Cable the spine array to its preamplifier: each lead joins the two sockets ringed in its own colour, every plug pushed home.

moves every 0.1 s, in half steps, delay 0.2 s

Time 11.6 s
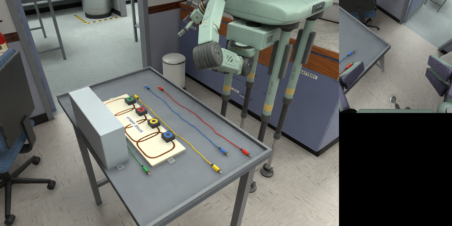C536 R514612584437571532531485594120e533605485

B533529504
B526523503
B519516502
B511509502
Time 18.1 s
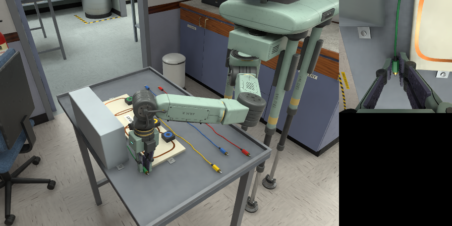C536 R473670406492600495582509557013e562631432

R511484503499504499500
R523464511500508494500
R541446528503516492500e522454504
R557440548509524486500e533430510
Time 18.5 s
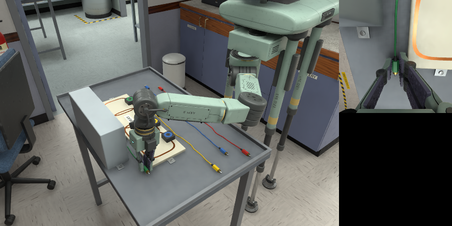C536 R474668406493600494583509555013e563630432

R555438564518524487500e526438511
R543438574526522487500e509456510
R528442579533520489500e495460512
R514446581537514491500e487470512
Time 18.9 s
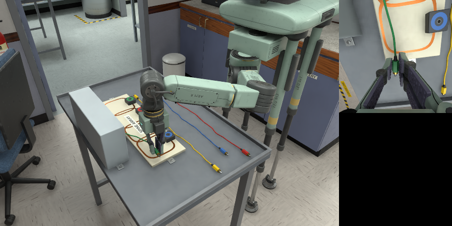C536 R485656417501600503591498542013e569619433

R503450584540510494500
R496456582538506495500
R492462580540502496500
R487464581541498498500
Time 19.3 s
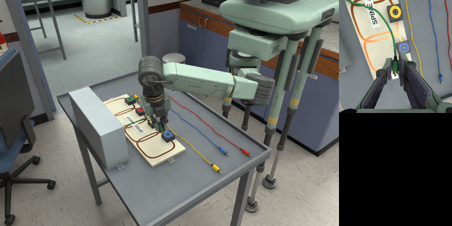C536 R487646432507597524594485532013e567613435

R482470578540494499500
R478474577540492499500
R476478575538490501500
R473480575538486503500
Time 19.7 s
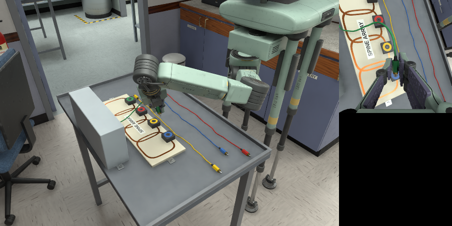C536 R484638451507584553593475527013e563617435

R472484574537482505500e509534489
R471488569535480506500e518532490
R468492566532478509500
R468496563529476509500
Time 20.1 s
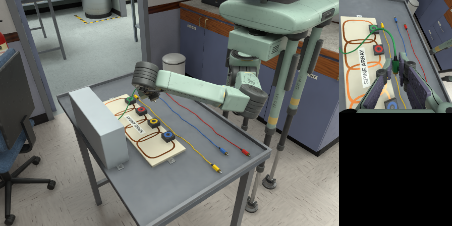C536 R479634465501570572591470529013e562624433

R467498562528474510500
R467502559525472513500
R467508554523470514500
R469512549520468517500
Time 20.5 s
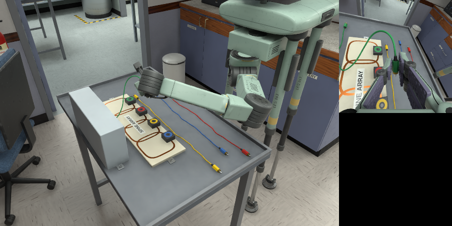C536 R471633480481551584587468538013e567632431

R471514545518466516500
R471516542515466516500
R473518538512466519500
R474520534507466520500
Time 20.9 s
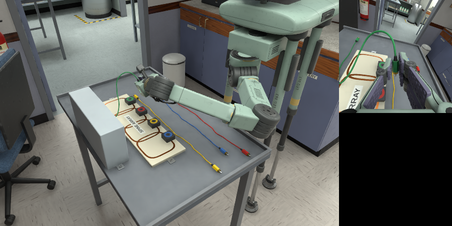C536 R465636490457535583580471553013e575642429

R477524531505466520500e544504501
R477524529505466520500
R480526526502466520500
R482526525500466521500
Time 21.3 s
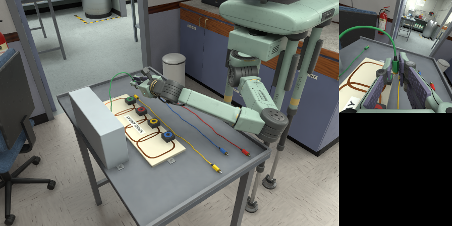C536 R459640498435524572569478569013e583646429

R483526520496466522500
R485528519495466521500
R486530518495468521500e460338533
R489528515493468522500e440382532
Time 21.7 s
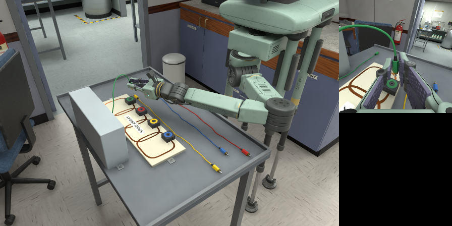C536 R455645503417512554552487584013e588635430

R490526509490470519500e435440521
R491522505492474515500e443484508
R494512503495484510500e465504500
Re486502499
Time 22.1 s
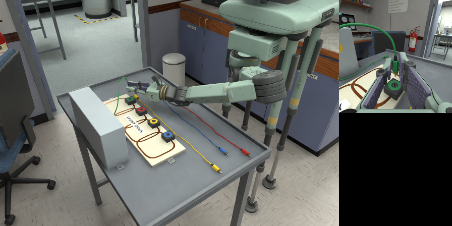C536 R453651506406502534534498594013e577611435

hold
R500500500
hold
hold
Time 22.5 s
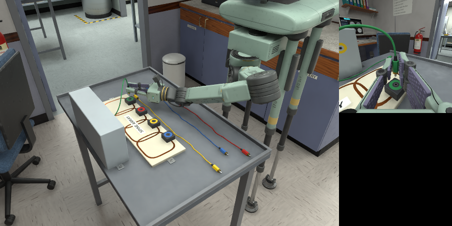C536 R453652506404499529529500596013e572611436

R501514501e501530489
R501528501e498552483
R500528500e498546486
R500520500e499526493
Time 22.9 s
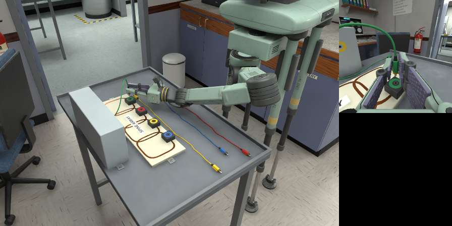C536 R453654506404499529529500596013e573614435

R501512501e497512497
R500512500499500499500e496508498
R499516499e496508498
R499522499500500497500
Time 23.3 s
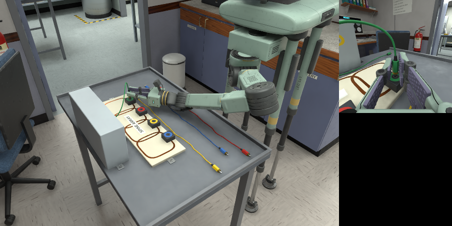C536 R453658506404499530530500596013e572621433

R497526500500500494500
R497532500498500491500
R497526500
hold
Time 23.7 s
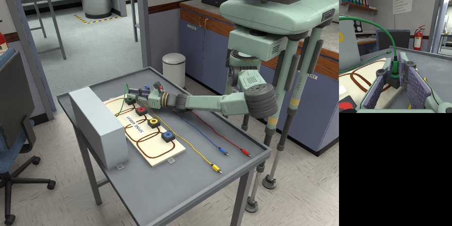C536 R453660506404500530530500596013e571623432

hold
R497512500500500494500
R499500499502500496500
R499498499501500499500
R499498499500500500515
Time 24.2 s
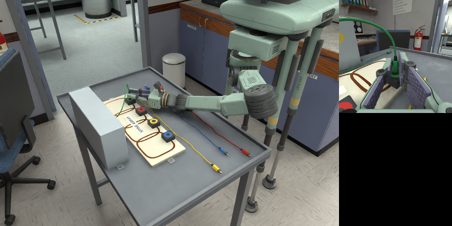C536 R453660506404499529529501596013e571623432

hold
hold
hold
hold
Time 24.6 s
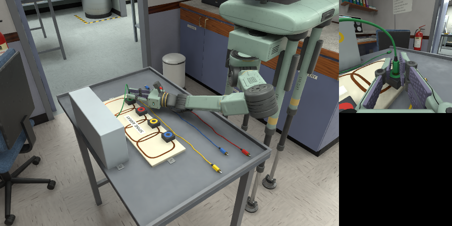C536 R453660506404500530530500596020e572623432

hold
R519492494500502497500
R536480486502502493500
R547472477501504483500
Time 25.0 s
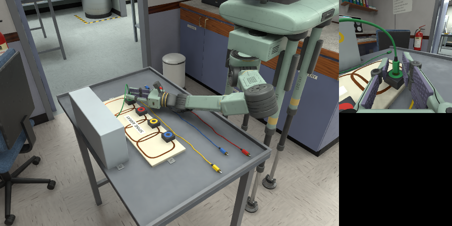C536 R453660506404500530530500596029e572623432

R547470474500508473500e599442524
R550470469500510467500
R551470470500510467500
R534480481501506477500
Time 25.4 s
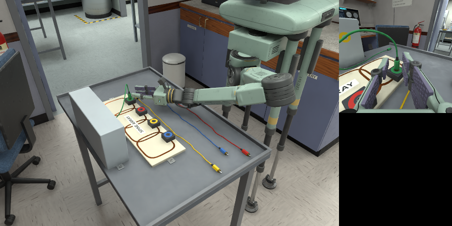C536 R461655502406511532532496595029e588613435

Re521482514
R501498499500502497526
R521490487499506487500
R544476471498508474500
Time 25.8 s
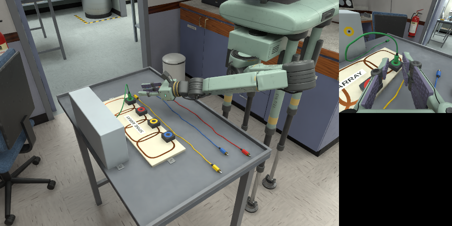C536 R469650498411525537535489593029e601604441

R560468462497510467500e577510522
R564468461495512464500
R565472455495512464500
R567472458493514466500e535526506
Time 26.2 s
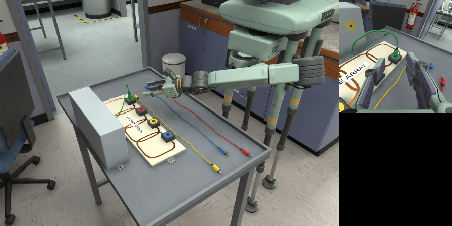C536 R476646493418539541538485591049e613604446

R573470456490514466500e526532498
R575474454490514466500e512526495
R575478451489514467500e507504502
R578480449486516467500e501504499
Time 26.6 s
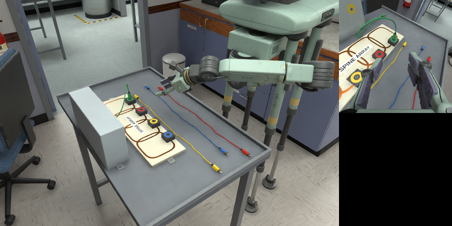C536 R491640484434561545541480589055e621609448

R582482448482516468500e501500501
R584486446480516469500e501504499
R584492443477516472500e504506499
R585496442476516473500
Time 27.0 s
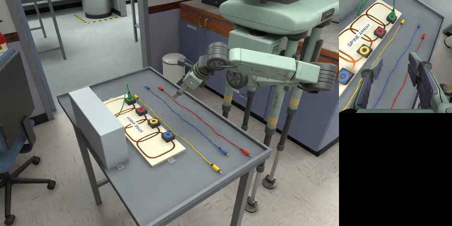C536 R508636474455578544545478586055e623610448

R588502439473516476500
R590506438471516480500
R587514438468516483500
R583520436467514487500e545494538
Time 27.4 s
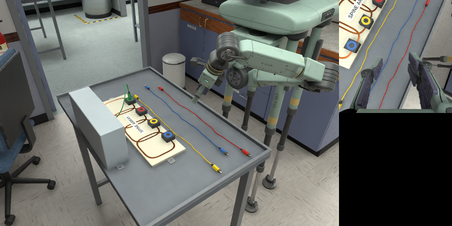C536 R526635462475591533551484585055e626610450

R581528438467514490500e554498545
R583534436464514492500e559518544
R577542436463516498500e562546539
R571548436464516502500e567548550
